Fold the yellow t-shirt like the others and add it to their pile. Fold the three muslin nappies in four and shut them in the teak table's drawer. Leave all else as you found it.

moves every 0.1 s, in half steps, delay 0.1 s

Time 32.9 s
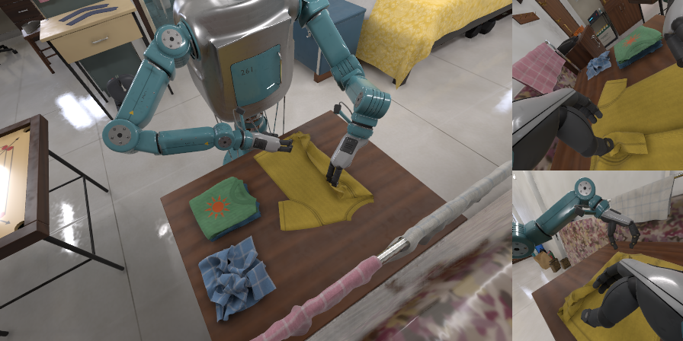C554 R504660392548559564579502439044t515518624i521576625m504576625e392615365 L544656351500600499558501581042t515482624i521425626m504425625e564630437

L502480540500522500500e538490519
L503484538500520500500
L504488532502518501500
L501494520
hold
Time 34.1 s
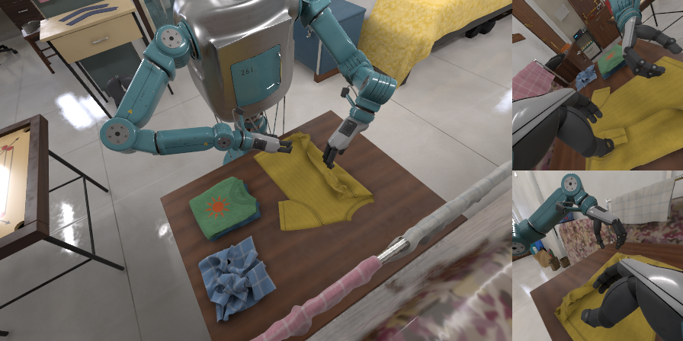C554 R503659390546562563580502440044t515518624i521576625m504576625e392612363 L544652363500600499572500569043t515482624i521424626m504424625e572630443

R491488457484486509500 L489506536m500501500
R490486454482484509500 L488506538i500501500m500500501
R492486448479484510500 L486508541t500496500i500504500m500501500
R494488445478484511500 L485508546t500498500i500502500m500502500
R495490443478482511500 L486508549t500495499i500503499m500503499
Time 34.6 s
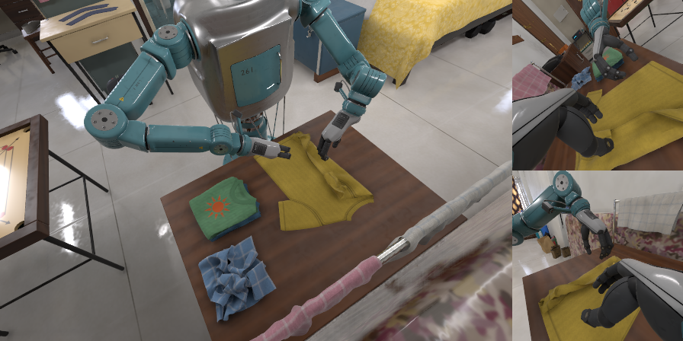C554 R500656378532575557587500450044t515518624i521576625m504576625e395597357 L541654373500600499572501569040t515481624i521426626m504425626e574635451

R495492441476480510500 L484508547t500501500i500500499m500501500
R497494437474480509500 L483510549t500501500i500499500m500501500
R500494437474480509500e521482490 L484510552m500499500
R504496437474480509500 L484508552t500495499i500502500m500501499
R505500436473480508500t500501500i500499500m500499500 L484508552t500498500i500501500m500502500
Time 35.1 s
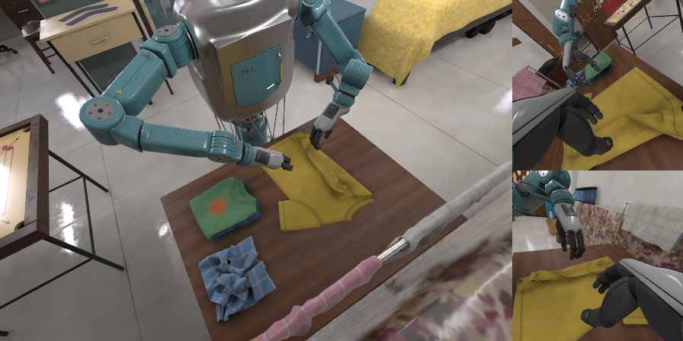C554 R498654362516588544594500466044t515518624i521576625m504576625e399590354 L537656386500600499572501569037t515479624i521427625m504427625e576640461

R508504435474480506500 L485510550t500496500i500502500
R508504435475480505500t500502500i500498500m500498500 L485510550t501490498i500507499m500504499
R510506439475480505500t500506499i500497499 L484508547t500499500i500501500m500501500
R512508440476482503500t500502500i500498500m500498500 L485508546t500495499i500504499m500503499
R514510441476484503500t500505499i500496499m500498499 L488508543t499505501i500498501m500500501
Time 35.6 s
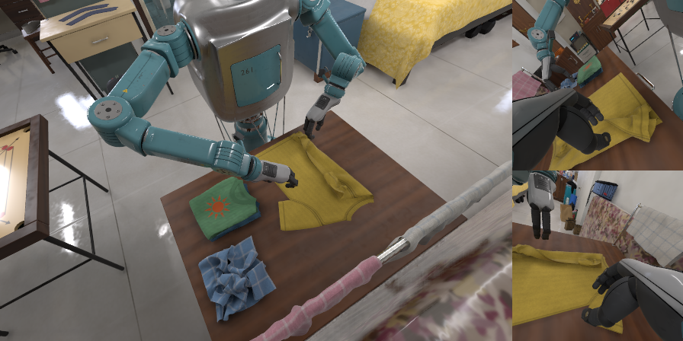C554 R500655344504597524599500484039t515520624i521574625m504575625e407590352 L533658400500600499572500569025t516471623i521432625m504430624e577643473

R513510446477484501500t501512498i499492499m500495499e532500493 L487506540i500498501m500499501
R512510450480486501500t500500501i500500501m500499500 L487506537i500498501m500499501
R513510453483486500500t500506499i500497500m500497500 L489506534
R513510460486488500500t499495501i500502501m500499501 L491506528m500501500
R510510468488490499500 L493504524
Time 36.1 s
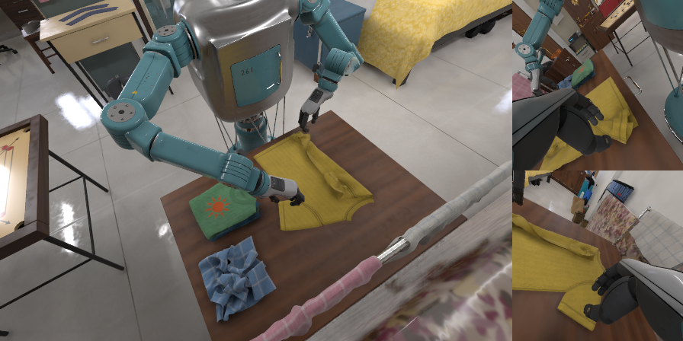C554 R503658329500600506600500498029t515527624i521570625m504571625e414591350 L530660410500600499572500569031t515476624i521430626m504430625e577644482

R505506479491494499500 L494502515
L498500506
L500500500
hold
hold
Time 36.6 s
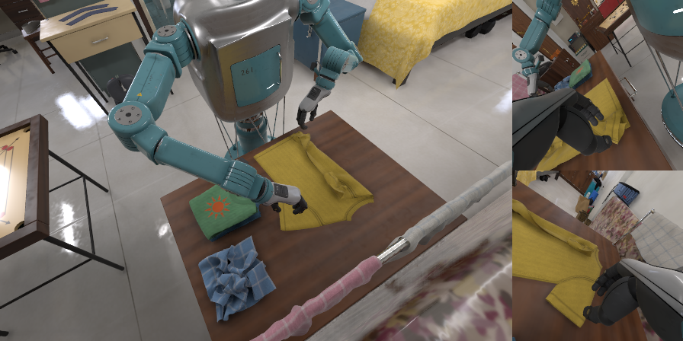C554 R504659325500600500600500503032t515524624i521570626m504570626e417593350 L529661413500600500572500569030t515476624i521430626m504431625e577644485

L504506501499504502500t500499500i500502500m500501500
L509512501498506503500t501493499i500506499m500503499
L512518504497506505500t500499500i500502500m500501500
L512520504495508507500t501492498i500506498m500503499
L511522502495508507500t500501501i500501500m500501500
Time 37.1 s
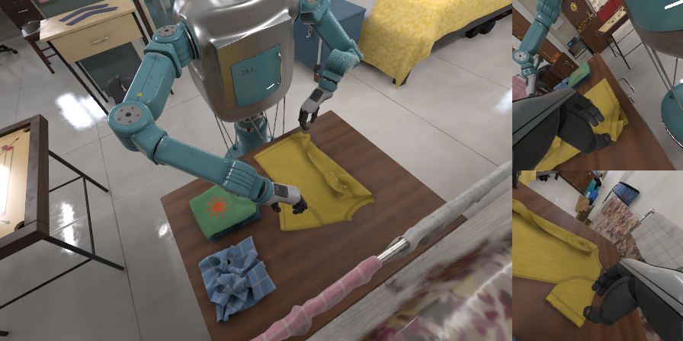C554 R504659325500600500600500503032t515524624i521570626m504570626e417593350 L531663414497600498575504566024t515473624i521434625m504433625e578644488

L512526501495508507500t500497500i500503500m500501500
L511526502497506505500t501488497i499508498m500504499
L508528503498504503500t500499500i500499500m500500501
L504528501t500492498i500504499m500503499
L500528500500502500500t499507502i500495502m500499501
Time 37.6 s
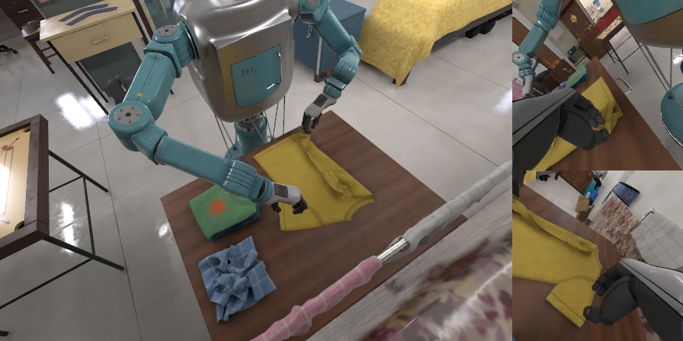C554 R504659325500600500600500503032t515524624i521570626m504570626e417593350 L533670414492600495578509562013t516465623i521439624m504435625e579643494

L500524500i500496501
L500522500e488508506
L500520500
L500516500
L500508500
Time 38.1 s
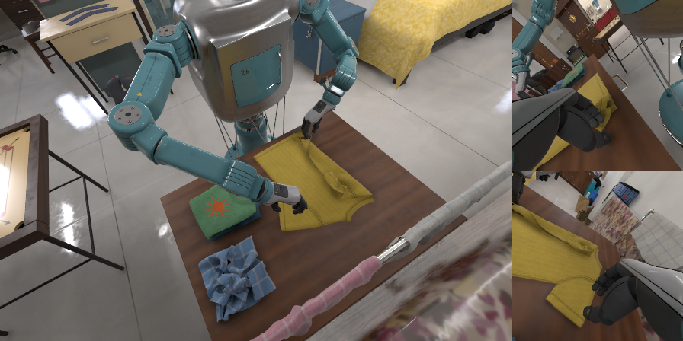C554 R504659325500600500600500503032t515524624i521570626m504570626e417593350 L533676414492600495578509561021t515471624i521435625m504435625e576644496

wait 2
L498508499t500499500i500501500m500501500
Lt501491498i500505499m500504499
L497508498t502480494i500512496m500507497
L494506498t502477492i499513495m500508497
Lt502477490i499515494m500508497
L498500499t502482491i499513495m500507498
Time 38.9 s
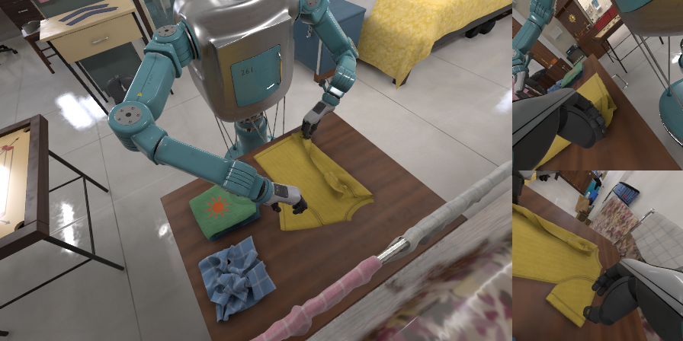C554 R504660325500600500600500503032t515524624i521570626m504570626e417593350 L532677414492600495579509561000t517455619i521445622m504442623e576645495

L497500498i500514494m500506498
Lt504483491i500516493m500505498
L497500498t504483491i499517493m500505499
L497500498t504483491
L497502498t504482491i499518493m501504499
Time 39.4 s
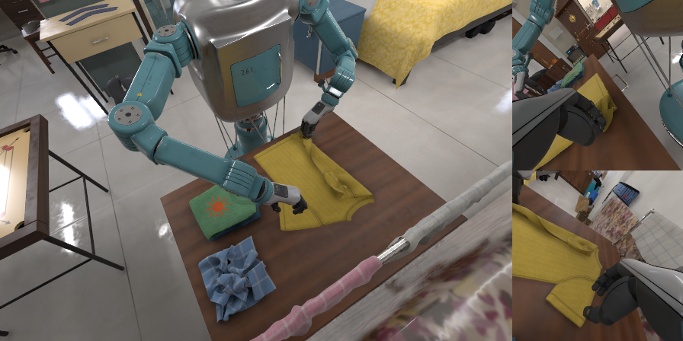C554 R504659325500600500600500503032t515524624i521570626m504570626e417593350 L532677413492600495578509561000t515450618i521445623m504448621e575645495

L497502498i502519492m501504499
Lt505481490i503520491
Lt505480490i502521491m500505498
Lt504480489m500506497
hold
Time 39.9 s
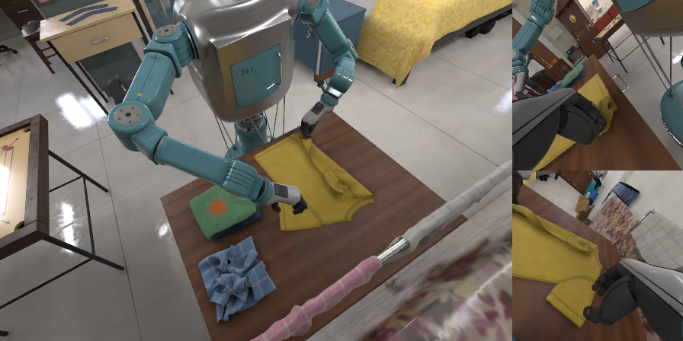C554 R504659325500600500600500503032t515524624i521570626m504570626e417593350 L531676413492600495578509561000t515450619i523447624m505450622e575645494

Lm500506497
Lt504480488i496519490
L503502502m501506497
L507502505501500498500t504480489
L509504508503500495500
L510504510505500493500
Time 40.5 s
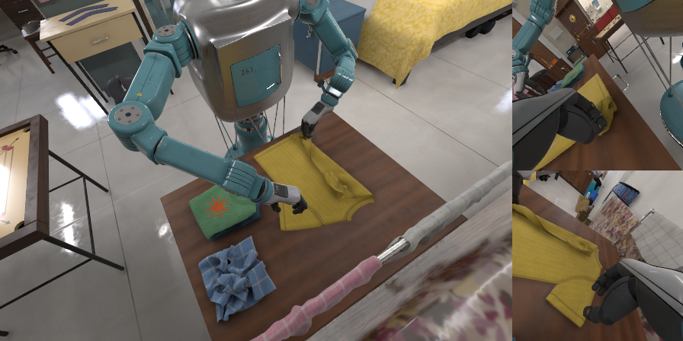C554 R504659325500600500600500503032t515524624i521570626m504570626e417593350 L532676413492600495578509561000t515449619i522447624m504450622e575645494

L512504511505500493500
L514504512505500493500t504479488m500507497
L514504512505500493500
L512504511503500495500i497520490
L510504507503500495500
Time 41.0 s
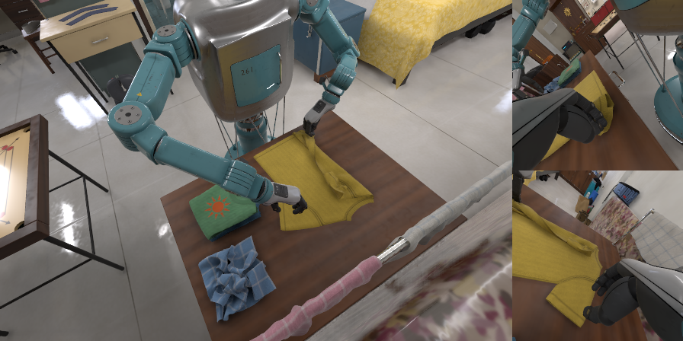C554 R504659325500600500600500503032t515524624i521570626m504570626e417593350 L535676416498600499579503562000t515449620i522447624m504450623e577644495

hold
L502506501
hold
hold
L502502501500500500500
L502498501
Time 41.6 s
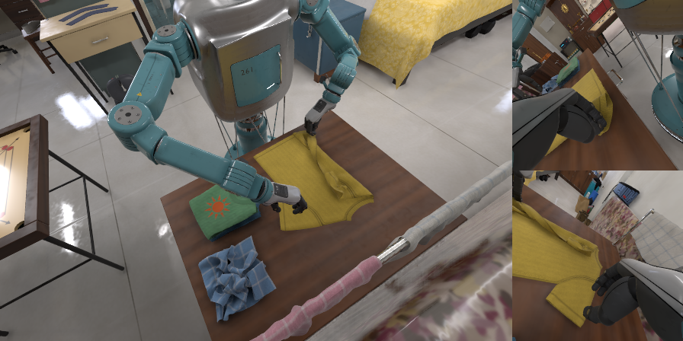C554 R504659325500600500600500503032t515524624i521570626m504570626e417593350 L536676416500600500579501562000t514449620i521447624m504450623e578643495

L502496501t504486493i498516493m501504498
L500492500t502502501i499505498m500497501
L500490500t501513504i501498500m500493502
L500488500t501513504m500493502
L498490499t500516504i501496500m500491502
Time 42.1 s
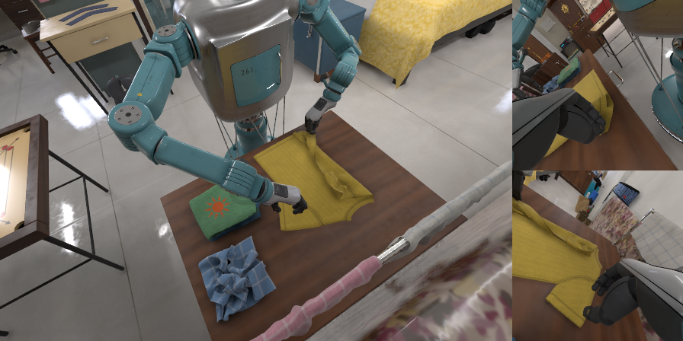C554 R504659325500600500600500503032t515524624i521570626m504570626e417593350 L536674417500600500579500562000t515454622i520443625m504447624e578643495

L498490496t500508502i501497501m500496501
L495492494t500508500i500493500m500493500
L495494494t500502500i500498500m500498500
L495496494t500507500i500494500m500493500
L495496494i500495500
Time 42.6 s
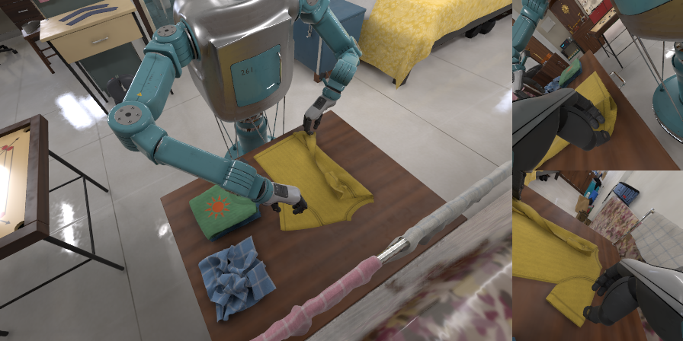C554 R504659325500600500600500503032t515524624i521570626m504570626e417593350 L535672415500600500579500562015t515468624i521438625m504438625e578643493

hold
hold
L500500500
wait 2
L499504497
L499508497499502502500
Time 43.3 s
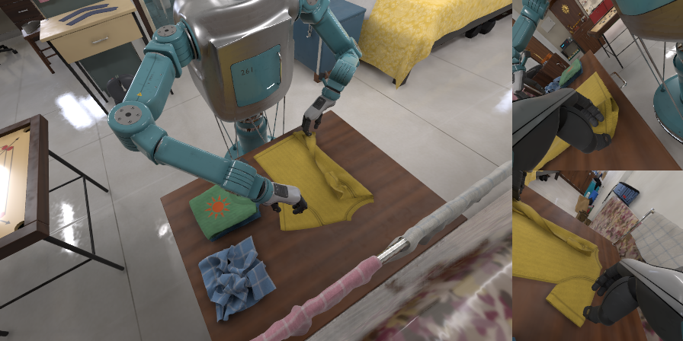C554 R504659325500600500600500503032t515524624i521570626m504570626e417593350 L534672415500600500579500562025t515473624i521433625m504433625e578643492

L498512496499504502500
L498514496498504503500
L499514494498504503500
L499514494498504503500
L496512495
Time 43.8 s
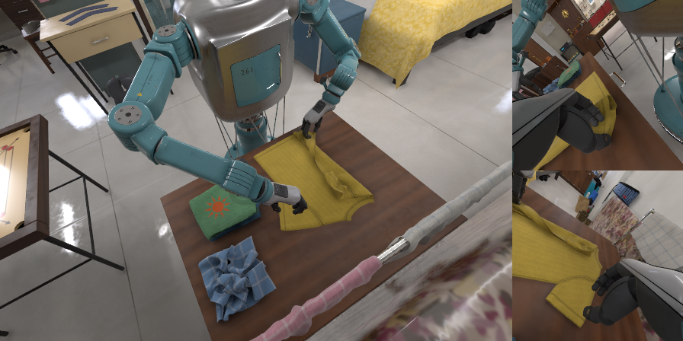C554 R504659325500600500600500503032t515524624i521570626m504570626e417593350 L534675413497600499581503559025t515473624i521433625m504433625e577644492

L498510496499502502500
hold
L501506498500502500500i500499500
Lm500499500
hold
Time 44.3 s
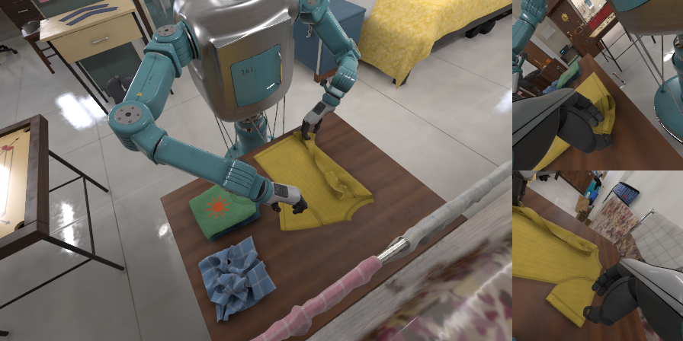C554 R504659325500600500600500503032t515524624i521570626m504570626e417593350 L533676413496600498582504557026t516474624i521433625m504433625e577644491

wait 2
Lt500496499i500501500m500501500
Lt500487497i500507498m500504499
Lt501479494i500512497m500506498
Lt502480493i499512496m500506498
Lt501490497i499507498
Lt500500501i500501500m500501500
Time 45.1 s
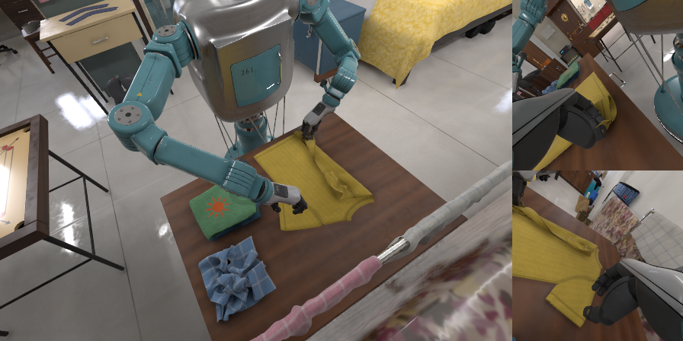C554 R504659325500600500600500503032t515524624i521570626m504570626e417593350 L533677413496600498582504557001t516457620i521442623m504439623e577644491

Lt500501501m500500501
Lt500502501i500500501
Lt500499500i500502500m500502500
Lt500500501i500501500m500501500
Lt500494498i500505498m500503499
Lt501491497i500507498m500504499
Lt502484493i499512496m500507498
Lt502482492i499513495
Lt503477488i499517493m501508497
Lt503476488i500518492m501508497
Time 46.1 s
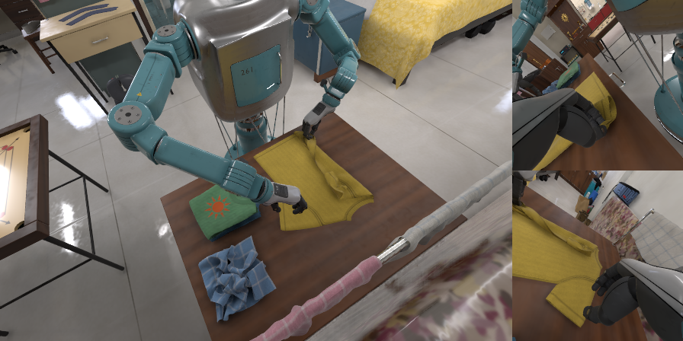C554 R504659325500600500600500503032t515524624i521570626m504570626e417593350 L533676413496600498582505557000t516457621i520443624m504443623e577644492

Lt503475487i500519492m500509497
Lt502474486
Lt503476487m500509496
Li493511495m501509496
Lt504477488i493511495
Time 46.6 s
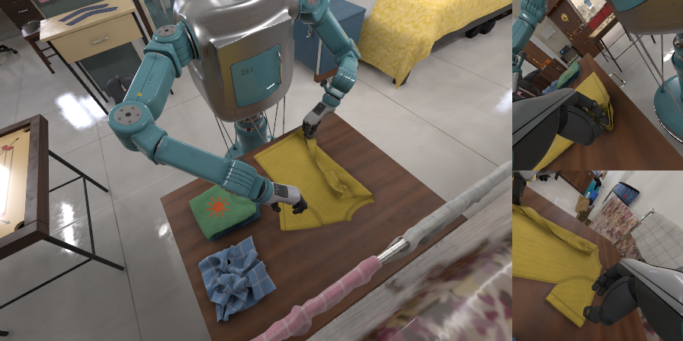C554 R504659325500600500600500503032t515524624i521570626m504570626e417593350 L533676413496600498582504557000t515453620i527451622m504445623e577644492

L500502500i494513494
Li496515492m501510496
Li498517492
Lt506478487i498518491
Lm501511495
Lt507477487
hold
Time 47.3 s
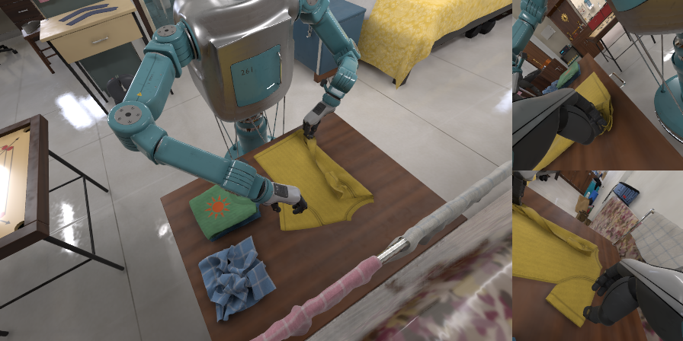C554 R504659325500600500600500503032t515524624i521570626m504570626e417593350 L533676413496600497582505557000t513452620i522449624m505445624e577644492

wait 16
L496494502502500497500
L493484503505500493500
L490474500506500492500
L488470499507500490500
L487470498508500488500
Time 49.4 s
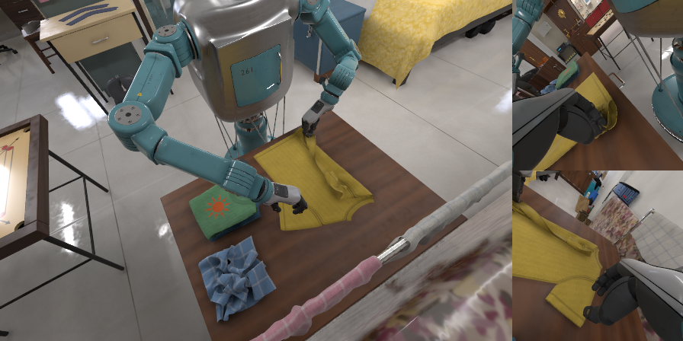C554 R504659325500600500600500503032t515524624i521570626m504570626e417593350 L532673413500600500582500557000t513452620i522449624m505445625e577644489

L484474499508500488500
L482480498508500488500
L481486496509500487500
L477488494510500485500
L474488492510500485500
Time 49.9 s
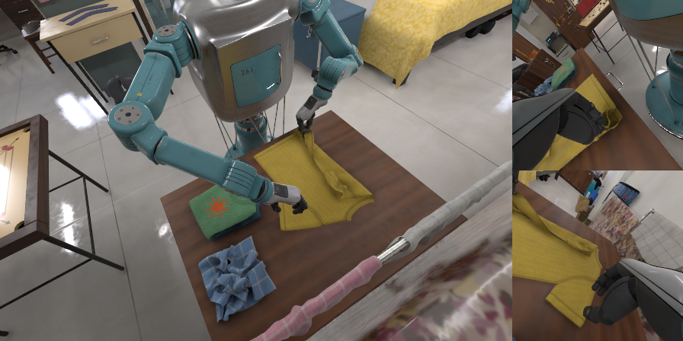C554 R504659325500600500600500503032t515524624i521570626m504570626e417593350 L529667413511599507581487557000t513451620i522449624m505445625e576644478

L472490491510500485500
L471494490510500485500e483494440
L471496490509500484500m500512495e486490439
L471498490509500484500e486486442
L474504489510500485500e483486447
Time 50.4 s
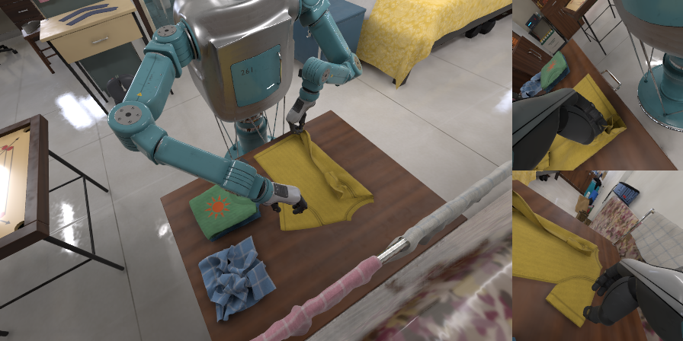C554 R504659325500600500600500503032t515524624i521570626m504570626e417593350 L522665411525595515578470555000t513451620i522449624m505445625e572643462

L474508489510500485500t507476487i498518491e482486451
L474514489509500487500e487484455
L475518490506500487500e490480459
L477520491505500489500i499519490e489484463
L480520491505500489500t508477487e486488468
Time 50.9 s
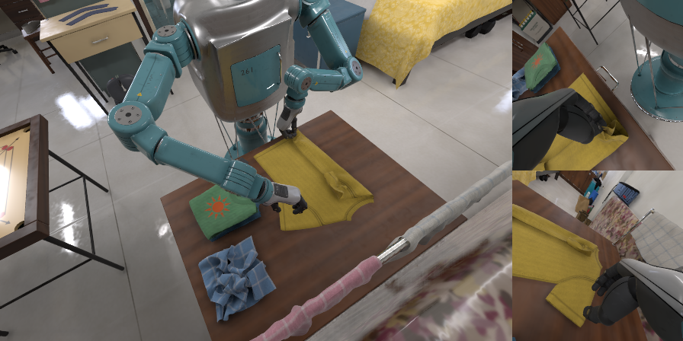C554 R504659325500600500600500503032t515524624i521570626m504570626e417593350 L515668409538590523573456552000t511450620i520449624m504447624e567639449

L481520492506500492500e485488473
L483516493505500493500m501511494e489490478
L491510496e494494488
hold
hold
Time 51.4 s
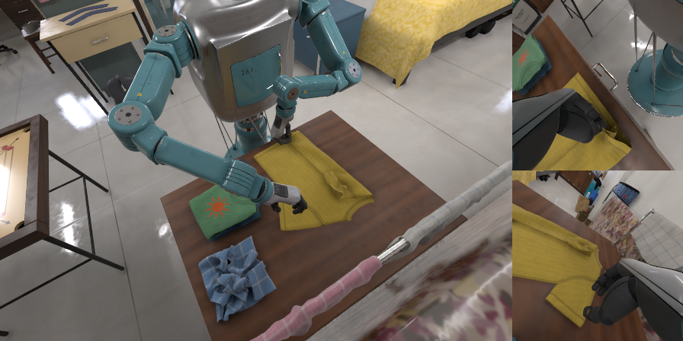C554 R504659325500600500600500503032t515524624i521570626m504570626e417593350 L511672407545585526569448550000t511449620i520452623m505445626e564637443

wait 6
Li499513493
Lm500514493
L499502502t507484492i499510495m500512494
L496504502t505497499i500501499m499507496e503494495
L496506502t504513504i500490503m499500499e508488491
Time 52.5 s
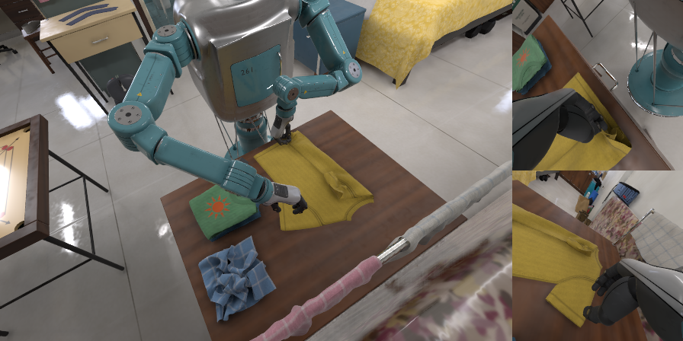C554 R504659325500600500600500503032t515524624i521570626m504570626e417593350 L511672407544586526569449550000t511448619i521455622m506444626e564637443

L496504499t503514505i501489504m499501499e507486490
L496502499t505522505i500483504m499497499e504488491
L493500500t506521506i500484505m500501499e502488489
L491498496499500504500t508524504i499481502m500495499e503492495
L488496492496500509500t502505501i500496500m500498500
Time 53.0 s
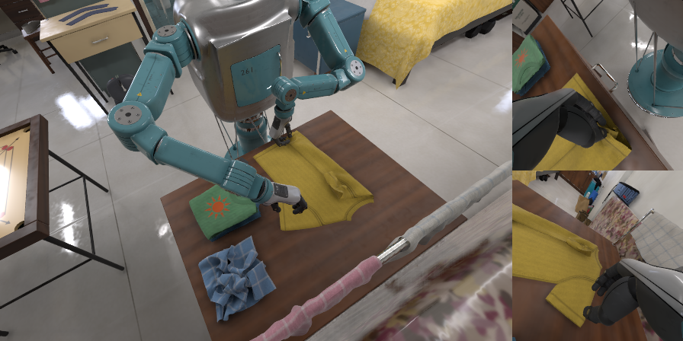C554 R504659325500600500600500503032t515524624i521570626m504570626e417593350 L510673407545586526569448551009t515465624i521441626m504442625e566633441

L484492489490500515500t499502499i500497499m500493500
L479490488488500518500t498496499i500502499
L477486484488500521500t498501500i500499500m500492501
L477484484488500521500t499501500
L476480481485500521500t499502500i500498500m500495500
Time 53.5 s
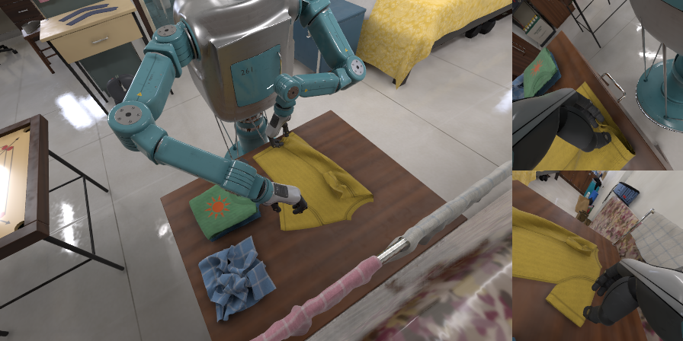C554 R504659325500600500600500503032t515524624i521570626m504570626e417593350 L505671404532593520575462554022t516471625i521434625m504434625e567634443

L475478480485500521500i500499500
L473478479488500521500t500501500
L473484479490500518500m500501500
L475490480490500515500m500502500
L474496482491500513500m500503500
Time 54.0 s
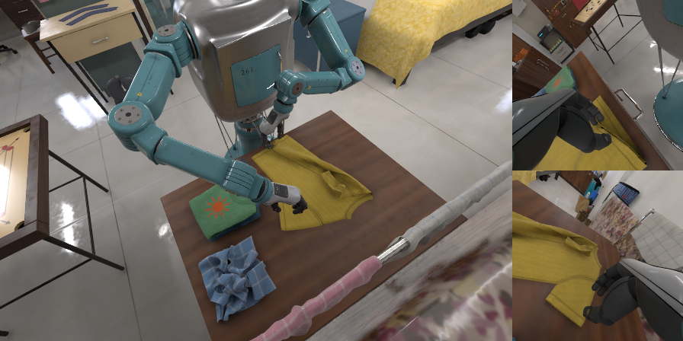C554 R504659325500600500600500503032t515524624i521570626m504570626e417593350 L497666398515599509580483557027t515473625i521433626m504430625e567636445

L473500483492500512500
L473502483493500510500
L474502485493500510500
L474502485494500508500
L473504483495500507500
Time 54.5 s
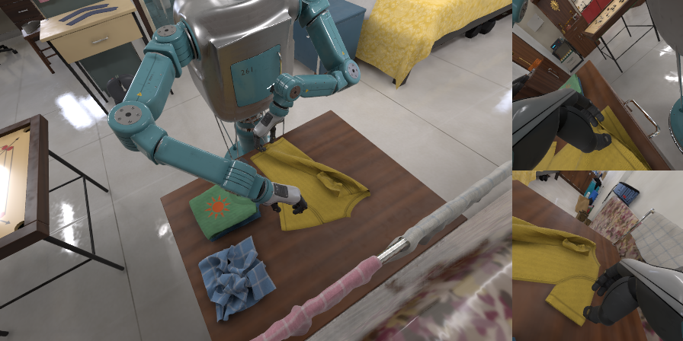C554 R504659325500600500600500503032t515524624i521570626m504570626e417593350 L489666394504600502582495558025t515473625i521433626m504433625e563638445

L473506483497500505500
L481504489497500505500
L493502495
hold
hold
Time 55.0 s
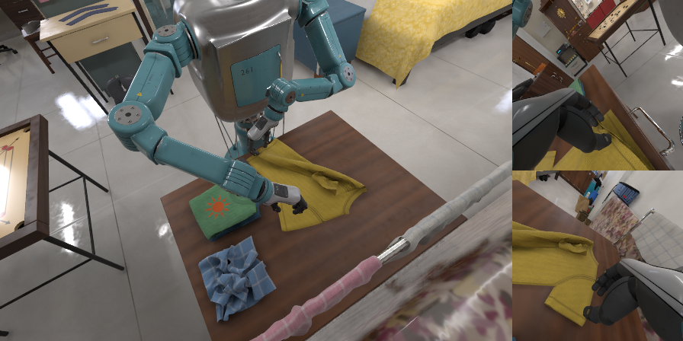C554 R504659325500600500600500503032t515524624i521570626m504570626e417593350 L484666391500600499582501558025t515473625i521433626m504433625e560640444

hold
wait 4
L505490506
L509480511
L514474515
L516472516
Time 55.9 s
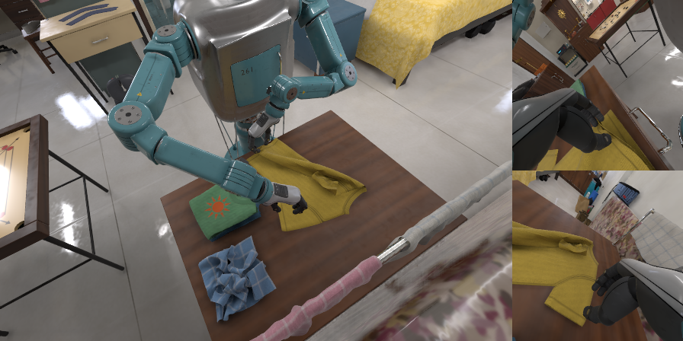C554 R504659325500600500600500503032t515524624i521570626m504570626e417593350 L485664392499600499582501558025t515473625i521433626m504433625e561639444

L520468516
L521468519
L525470524
L528472527
L531474529
